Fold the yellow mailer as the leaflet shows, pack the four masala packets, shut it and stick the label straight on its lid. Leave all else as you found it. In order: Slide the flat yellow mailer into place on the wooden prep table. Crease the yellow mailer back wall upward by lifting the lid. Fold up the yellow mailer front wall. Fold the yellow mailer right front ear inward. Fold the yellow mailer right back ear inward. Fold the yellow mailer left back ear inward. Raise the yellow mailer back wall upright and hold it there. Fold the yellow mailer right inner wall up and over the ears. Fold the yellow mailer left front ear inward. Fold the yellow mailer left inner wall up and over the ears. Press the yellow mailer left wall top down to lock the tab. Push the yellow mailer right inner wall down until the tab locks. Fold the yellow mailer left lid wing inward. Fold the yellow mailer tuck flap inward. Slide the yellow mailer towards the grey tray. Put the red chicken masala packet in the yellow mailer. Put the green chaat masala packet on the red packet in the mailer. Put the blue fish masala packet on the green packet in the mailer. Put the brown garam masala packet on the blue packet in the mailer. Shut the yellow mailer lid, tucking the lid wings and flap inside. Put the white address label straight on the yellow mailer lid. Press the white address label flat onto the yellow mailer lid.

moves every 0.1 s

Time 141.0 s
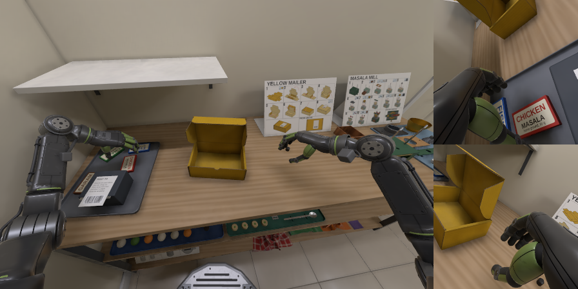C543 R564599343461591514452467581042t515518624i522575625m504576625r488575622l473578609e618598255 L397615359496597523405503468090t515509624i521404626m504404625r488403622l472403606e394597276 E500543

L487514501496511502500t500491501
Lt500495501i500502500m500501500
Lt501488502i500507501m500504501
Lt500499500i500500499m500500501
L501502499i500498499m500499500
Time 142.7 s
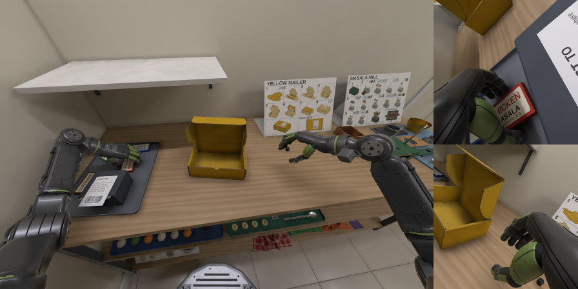C543 R564599343461591514452467581042t515518624i522575625m504576625r488575622l473578609e618599256 L396631358496598521403501475069t514497624i520413625m504413625r488411622l473418609e395599277 E500543

Lt501488500i501513500m500512500r500512500l500505500
Lt501488500i501513500m500512500r500512500l500504500
Lt501499500i500501500m500500499r500506500l500498500
Lt501493500m500499499
Lt501488500i500502500m500501499
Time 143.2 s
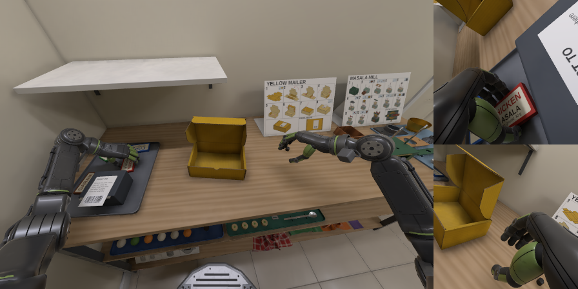C543 R564599343461591514452467581042t515518624i522575625m504576625r488575622l473578609e618599256 L396631358496598521403502475053t514490624i521422625m504422625r488426622l473425609e395599277 E500543

Lt501486499i500504500m500503499
Li500505500m500504499
Lt501486498i500508499m500507499r500503500l500502500
Li500509499r500504500
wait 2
L500486498502500501500
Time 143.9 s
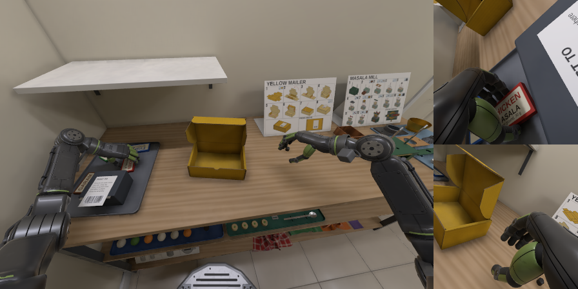C543 R564599343461591514452467581042t515518624i522575625m504576625r488575622l473578609e618599256 L396631358496598522403502475051t514488624i521422625m504422625r488427622l473426609e395599277 E500543

L504471497505499502500
L517466494506496501500
L533472491505493500500
L547478489505491498500
L557482488505490497500
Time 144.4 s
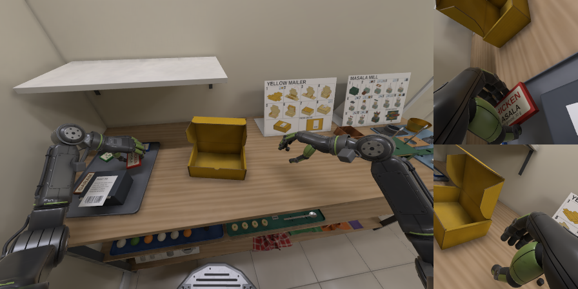C543 R564599343461591514452467581042t515518624i522575625m504576625r488575622l473578609e618598255 L412616354493595531406504465051t515488624i521423625m504423625r488428622l473426609e395604270 E500543

L560483488505489497500e520524491
L561483487505489496500e523523495
L560483487505489496500e524520499
L559484488505489496500e527516503
L560486489504489496500t499485499m501505499r500503499e531514507
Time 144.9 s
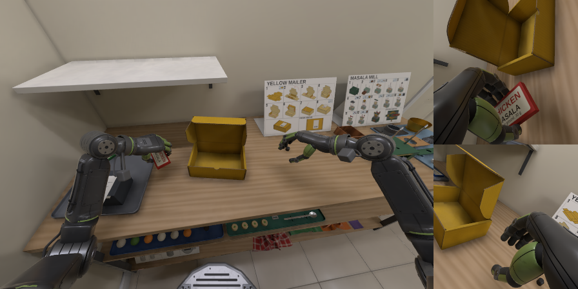C543 R564598343461591514452467581042t515518624i522575625m504576625r488575622l473578609e618598256 L445608349491592538416514447051t515488624i521423625m504423625r488428622l472426609e408615268 E500543

L560488490502489496500e534512511
L561491491500490496500e539510515
L562494492499491495500e543508516
L561496496498492495500e540502517
R499498499 L559499501497492496500e525491523
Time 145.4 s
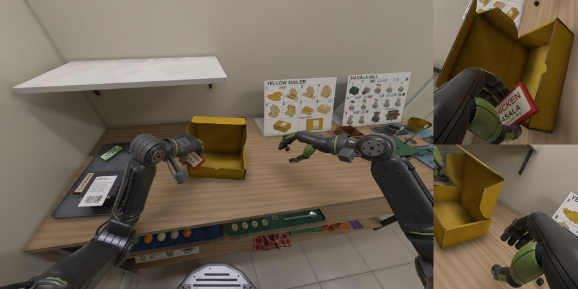C543 R564599343461591514452467581042t515518624i522575625m504576625r488575622l473578609e618598256 L478605346492593535428519433051t515488625i521423625m504423625r488428622l472426609e428620277 E500543

L551503515496495498500e511479531
L543510527494498499500e506473535
L530520528492499501500e501475528
L518530522492500502500e498482518
L507538514492500502500e499493506
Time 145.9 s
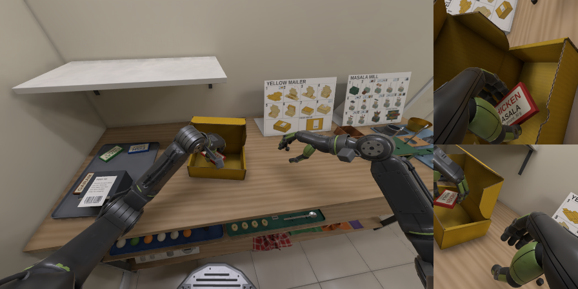C543 R564599343461591514452467581042t515518624i522575625m504576625r488575622l473578609e617598255 L496616357489597522431508428051t515488625i521423625m504423625r488428622l472426609e431608291 E500543

L500541507492500503500
L498536503494500502500
L499527501t498485498i500506499r500502499
L499513500499501500500
hold
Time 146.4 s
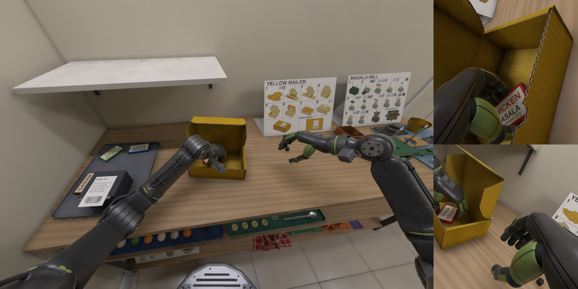C543 R564599343461591514452467581042t515518624i522575625m504576625r488575622l473578609e618598255 L496630359486598515430501428051t514488624i521423625m504423625r487427622l472426609e432610289 E500543

hold
hold
hold
L498499499
L497499500500499500500
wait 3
Lt500493500i500503500m500503500r500501500
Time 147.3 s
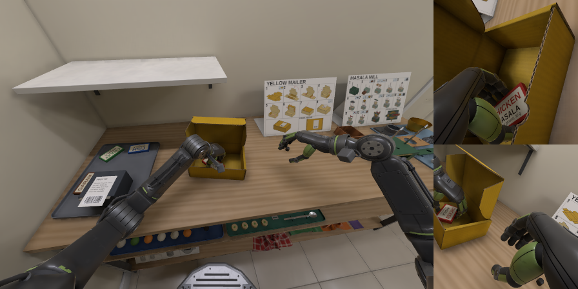C543 R564599343461591514452467581042t515518624i522575625m504576625r488575622l473578609e618598255 L496630359486598515431501428051t514488624i521423625m504423625r487427622l473426609e432610289 E500543

Lt499500500i500501500m500501500r500501500
Lt500502500i500498500m500498500r500498500l500498500
Lt500504500i500496500m500496500r500495500l500495500
Lt501509500i500488500m500488500r500485500l500487500
Lt501507500i500490500r500485500l501487500
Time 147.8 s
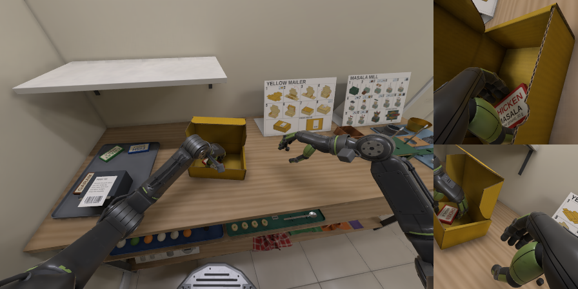C543 R564599343461591514452467581042t515518624i522575625m504576625r488575622l473578609e618598255 L496630359486598515431501428067t514496625i521414625m504414626r487417622l472416609e432610289 E500543

Lt501503500m500493499
Lt501499500
L499488498502500499500l500498500
L498469496505500498500l499498499
L496455494507500497500
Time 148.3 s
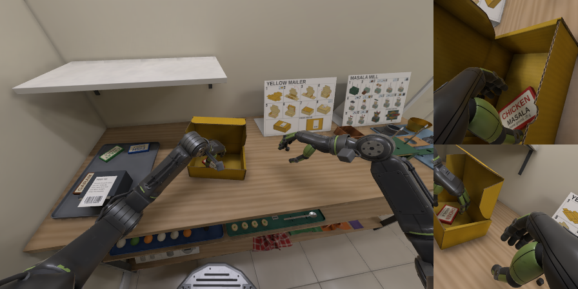C543 R564599343461591514452467581042t515518624i522575625m504576625r488575622l473578609e617598255 L496622358488597519431506428071t515496625i521411625m504410625r487410622l473411609e431609290 E500543

L494452491508500497500
L487460483508500497500
L475471471508500498500
L462484469507501499500
L452491477506504501500
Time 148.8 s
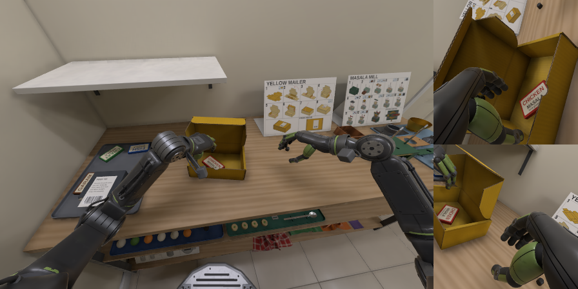C543 R564599343461591514452467581042t515518624i522575625m504576625r488575622l473578609e617598255 L483605347492594534430519431071t515496625i521411625m504410625r487410622l473412610e420609286 E500543

L444496488504506502500
L440500498503506503500
L441502505502503503500
L442502509501496501500
L444502512500488498500
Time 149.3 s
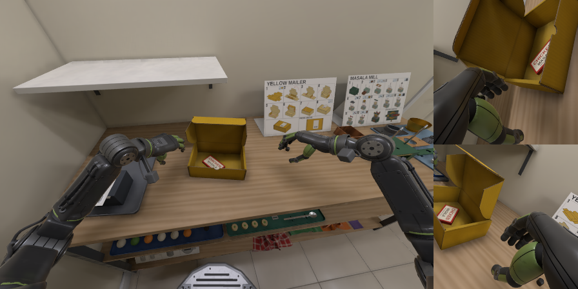C543 R564599344461591514452467581042t515518624i522575625m504576625r488575622l473578609e618598256 L452606348489592538429520433071t515496625i521411625m504410625r487410622l473412610e395604270 E500543

L447503515499480495500
L449504517498473494500
L450504517498469493500
L451504518498468492500
L451504519498468492500
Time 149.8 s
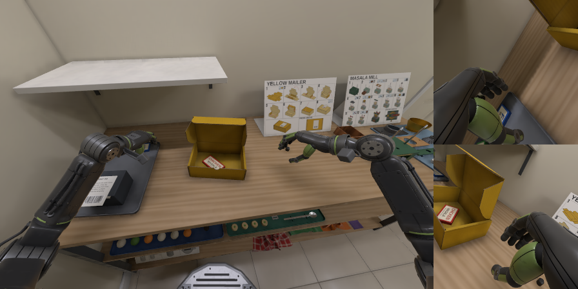C543 R564599344461591514452467581042t515518624i522575625m504576625r488575622l473578609e618598256 L424608358485595528475523406071t515496625i521411625m504410625r487410622l473412610e392604264 E500543

L451504518499468492500
L451504518499468492500
L451504518498468492500
L451504519498467492500
L450503519498467492500
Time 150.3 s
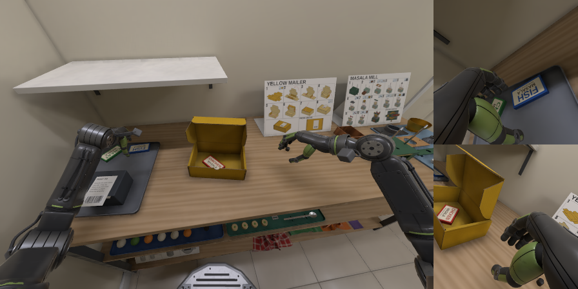C543 R564599344461591514452467581042t515518624i522575625m504576625r488575622l473578609e618598256 L397611367487598516536519409071t515496625i521411625m504410625r487410622l473412610e396605270 E500543

L451503519498468492500
L451503519499468492500
L451503519499468492500
L455507518497470493500
L463513515493475493500
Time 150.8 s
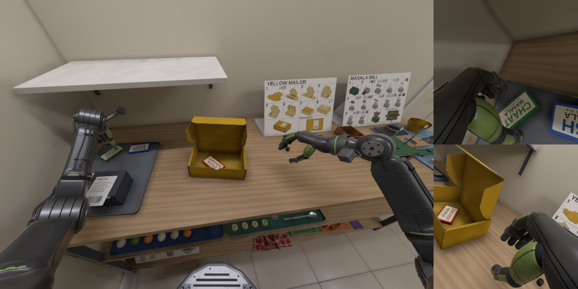C543 R564599343461591514452467581042t515518624i522575625m504576625r488575622l473578609e618598255 L371615376497600506582506443071t515496625i521411625m504410625r487410622l473412610e403597286 E500543

L474514511493482494500
L488507506496491497500
L498501501
hold
hold
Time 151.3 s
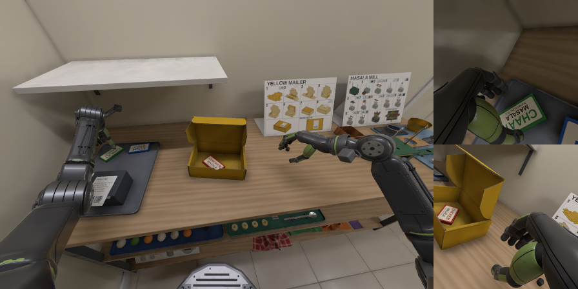C543 R564599343461591514452467581042t515518624i522575625m504576625r488575622l473578609e618598255 L366618378501600500589499454071t515496625i521411625m504410625r487410622l473412610e405589294 E500543

hold
hold
L502499500
hold
hold
hold
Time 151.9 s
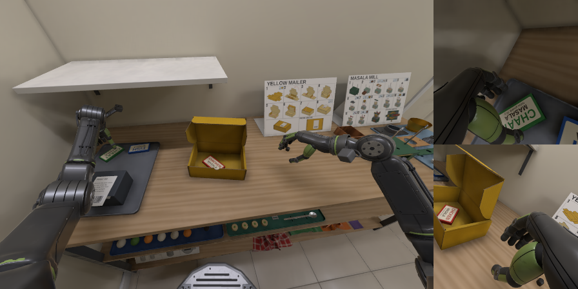C543 R564599343461591514452467581042t515518624i522575625m504576625r488575622l473578609e618598255 L367618378501600500588499453071t515496625i521411625m504410625r487410622l473412610e406589294 E500543

L501514498t500506500i500494500m500495500r500494500l500493498
L501529498500499500500
L501531498l499493497
L500524498t500501500m500498500l499495498
L500513499501500500500
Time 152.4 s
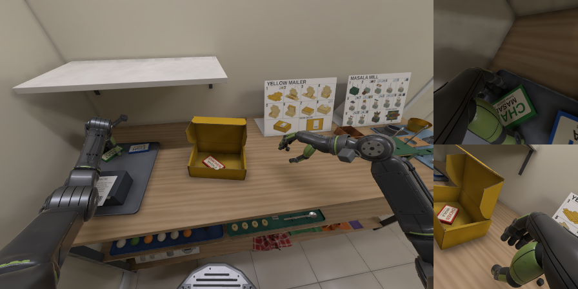C543 R564599343461591514452467581042t515518624i522575625m504576625r488575622l473578609e618598255 L367630378501600500589499454082t515502625i521405625m504405625r487404622l473407608e407593292 E500543

hold
Lm500499501
hold
Lt500495500i500507500m500506501r500506500l500506502
Lt500489500i500513500m500512501r500512500l500512502
Lt500489500i500512500m500512500r500512500l500513501
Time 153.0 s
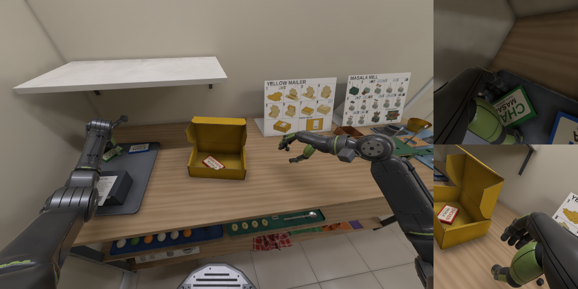C543 R564599343461591514452467581042t515518624i522575625m504576625r488575622l473578609e618598255 L367631378500600501589501454067t515495625i521414625m504410625r487413622l473415610e407593292 E500543

Lt500490500i500512500m500512500r500512500l500509500
Lt500490500i500512500m500512500r500512500l499509499
Lt500490500i500512500m500512500r500512500l500504500
Lt500502500i500499500m500512500r500500499l500504500
Lt500497499i500502499m500497500r500501500l500499500
L501502498t500490499i500503499r500501500
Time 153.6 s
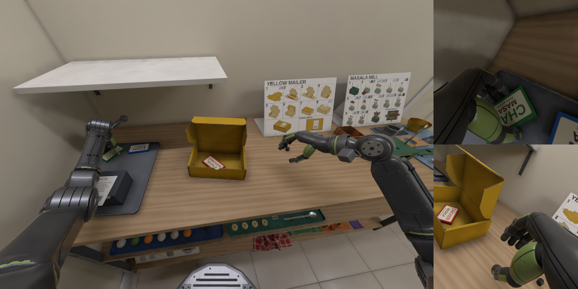C543 R564599343461591514452467581042t515518624i522575625m504576625r488575622l473578609e618598255 L367631378500600501589501454053t515492625i521423626m504424625r487424622l473425609e407593292 E500543

Lt500483499i500506499m500497500
Lt500486499
Lt500486499i500509499m500503500r501503499l500502500
Li500510499
Lt499486499l500502500
hold
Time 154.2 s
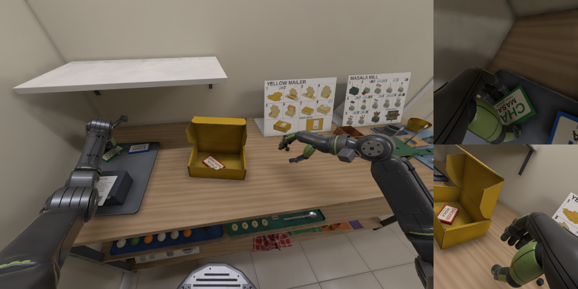C543 R564599343461591514452467581042t515518624i522575625m504576625r488575622l473578609e618598255 L367631378500600501589500454051t515489625i521423625m504422625r488423622l472426609e407593292 E500543

L501499498
L501486498502500500500
L503472497504501502500
L514468493505506503500
L527474487505512503500
